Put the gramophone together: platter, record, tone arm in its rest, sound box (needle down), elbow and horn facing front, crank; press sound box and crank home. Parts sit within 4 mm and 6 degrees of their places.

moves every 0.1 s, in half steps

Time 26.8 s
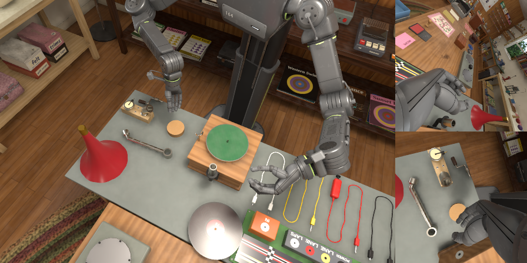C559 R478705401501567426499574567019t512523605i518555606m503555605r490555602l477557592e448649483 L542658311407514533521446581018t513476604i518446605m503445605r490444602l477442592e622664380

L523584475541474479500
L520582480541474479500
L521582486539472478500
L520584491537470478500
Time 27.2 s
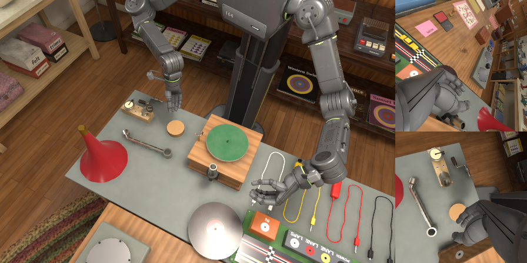C559 R478705401501567426499574567019t512523605i518555606m503555605r490555602l477557592e448649483 L545672307404518524503427569020t513477605i518444605m503444605r490444602l477442592e622664379

L520584497534468477500
L520584501535466479500
L519584506533464480500
L519584510533464480500
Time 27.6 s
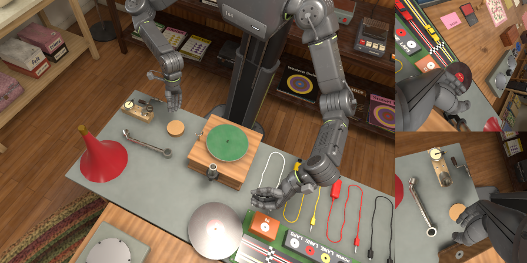C559 R478705401501567426499574567019t512523605i518555606m503555605r490555602l477557592e448649483 L548684306404524513486417555020t513477605i518444605m503444605r490444602l477442592e623665381

L517582513531462480500
L517582517529462481500
L515582518527460482500
L514582521528458484500
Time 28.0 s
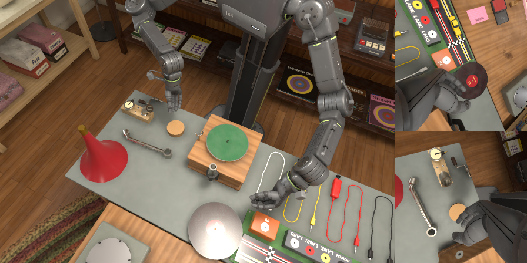C559 R478705401501567426499574567019t512523605i518555606m503555605r490555602l477557592e448649483 L551699307406534496467412533020t513477605i518444605m503444605r490444602l477442592e623667383

L510582522528458484500
L510580522526456484500
L506578523525456487500
L504578524523456487500
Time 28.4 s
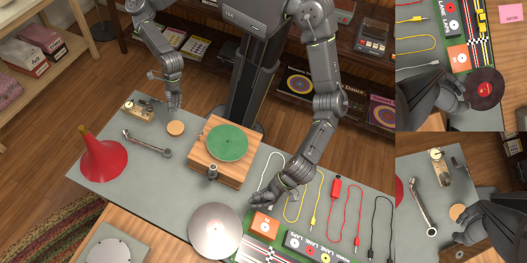C559 R478705401501567426499574567019t512523605i518555606m503555605r490555602l477557592e448649483 L553712309412543481455412510020t513477605i518444605m503444605r490444602l477442592e620671386

L502576523524454489500
L499574520524454489500
L492570518522452490500
L488566513520454491500
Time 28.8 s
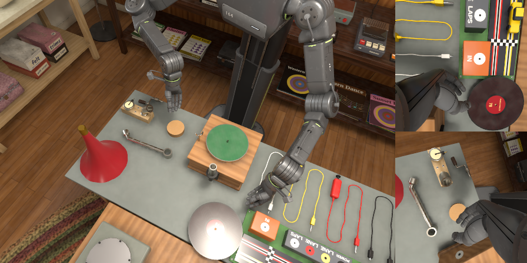C559 R478705401501567426499574567019t512523605i518555606m503555605r490555602l477557592e448649483 L553724312421551466450414487020t513477605i518444605m503444605r490444602l477442592e615675388

L483556506517458494500
L482546502515464495500
L485528501509474497500
hold
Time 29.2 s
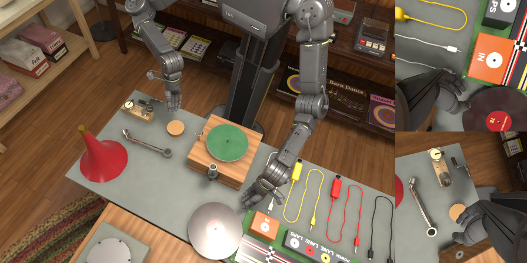C559 R478705401501567426499574567019t512523605i518555606m503555605r490555602l477557592e448649483 L551733312431557455452418470020t513477605i518444605m503444605r490444602l477442592e607677388

L498504501502494499500
hold
hold
hold
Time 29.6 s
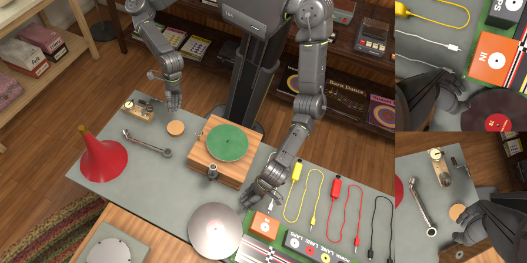C559 R478705401501567426499574567019t512523605i518555606m503555605r490555602l477557592e448649483 L551734312432557454453418468020t513477605i518444605m503444605r490444602l477442592e606677388

hold
hold
L501498504
L501496504
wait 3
L493516498
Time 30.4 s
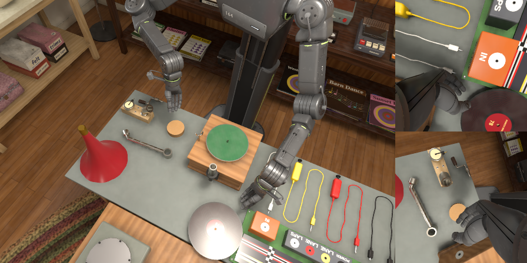C559 R478705401501567426499574567019t512523605i518555606m503555605r490555602l477557592e448649483 L551733312432557454453418468020t513477605i518444605m503444605r490444602l477442592e607677388

L485532493
L474542486
L467536478
L464524477
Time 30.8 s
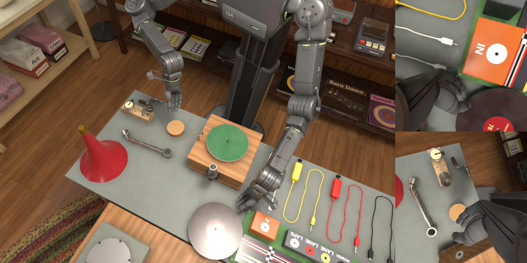C559 R478705401501567426499574567019t512523605i518555606m503555605r490555602l477557592e448649483 L547739309432557454453418468020t513477605i518444605m503444605r490444602l477442592e601677387

L465512479
L465504481
L471498483
L479498488
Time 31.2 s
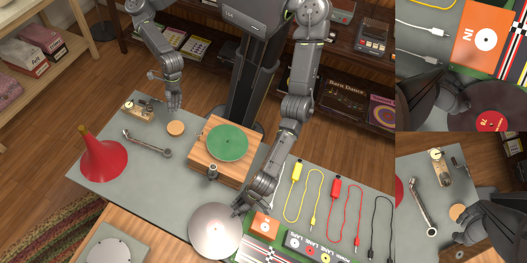C559 R478705401501567426499574567019t512523605i518555606m503555605r490555602l477557592e448649483 L542741306432557454453418468020t513477605i518444605m503444605r490444602l477442592e593674383

hold
hold
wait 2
Lt500497500i500503500m500503500r500503500l500503500
Lt500495500i500505500m500505500r500505500l500505500
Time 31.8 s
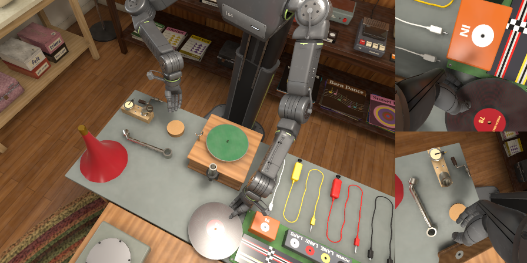C559 R478705401501567426499574567019t512523605i518555606m503555605r490555602l477557592e448649483 L541741305432557454453418468019t513477605i518445605m503445605r490444602l477443592e591673382

Lt500495500i500505500m500505500r500505500l500505500
Lt500495500i500506500m500505500r500505500l500506500
Lt500495500i500506500m500505500r500505500l500506500
Lt500495500i500506500m500505500r500505500l500506500
